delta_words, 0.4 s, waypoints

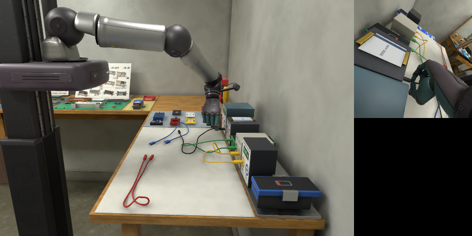R 166 333 995, 7 100 -3, -21 -1 -98, 0, tips 16 38 107, 20 52 109, 6 45 63, -10 43 56, -22 42 51. Base. Camera 377, 0 27 96, 100 0 0

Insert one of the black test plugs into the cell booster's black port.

R right 9 near 2t502510494i501490493m500500500r500500500l501499501 B500500500
